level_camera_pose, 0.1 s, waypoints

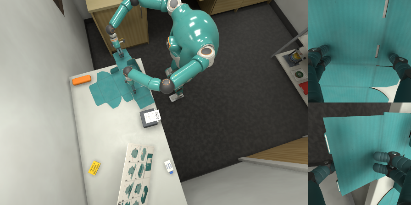R -314 1139 792, 17 91 -37, 44 -41 -80, 45, tips 0 -32 129, 12 30 130, -12 31 130. L -201 1127 487, -6 100 -2, 45 1 -89, 113, tips 0 66 146, 12 -64 147, -12 -64 147. Base. Camera 1145, -1 96 29, 100 1 0
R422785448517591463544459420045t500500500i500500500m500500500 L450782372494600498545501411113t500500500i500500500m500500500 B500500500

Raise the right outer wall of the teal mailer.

R425773441511595471546469417044t500501500i500499500 L450786371495600497544500410098t500495502i500505502 B501501500
